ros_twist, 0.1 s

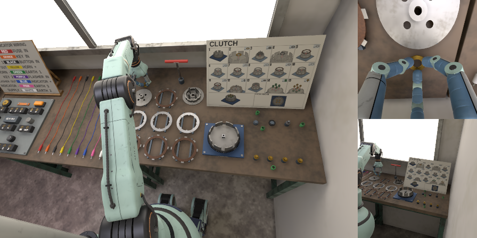R 631 210 28, 0 0 -100, 53 85 0, 18, tips 0 -16 147, 15 9 147, -15 9 147. Base. Camera 21 -212 810, 45 23 -87, 15 -97 -18

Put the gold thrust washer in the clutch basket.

twist: {linear: {x: -0.049, y: -0.081, z: 0.079}, angular: {x: 0.00, y: 0.00, z: 0.00}}
gripper: {position: 0.003}
thumb: {thumb_x: 0.000, thumb_y: 0.000, thumb_z: 0.000}
index: {index_x: 0.000, index_y: 0.000, index_z: 0.000}
middle: {middle_x: 0.000, middle_y: 0.000, middle_z: 0.000}
cmd_vel: {linear: {x: 0.000, y: 0.000}, angular: {z: 0.00}}
